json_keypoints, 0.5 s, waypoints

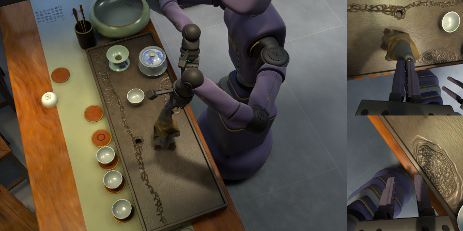R 302 30 100, 23 48 -85, 87 -49 -4, 26. L 426 178 216, 34 -17 -93, -21 -97 10, 2. Camera 629 777 1287, -17 -46 -87, -94 34 0
{"right": {"points": [274.1, -27.6, 201.7, 281.6, 41.4, 101.1, 321.9, 18.5, 99.1]}, "left": {"points": [385.3, 198.1, 327.5, 423.8, 167.4, 217.5, 428.5, 189.1, 215.3]}}

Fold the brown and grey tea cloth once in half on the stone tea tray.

{"right": {"points": [274.1, -27.6, 201.6, 281.6, 41.4, 101.0, 321.9, 18.5, 99.0]}, "left": {"points": [387.4, 219.6, 252.7, 427.8, 190.2, 143.1, 436.5, 208.7, 143.2]}}
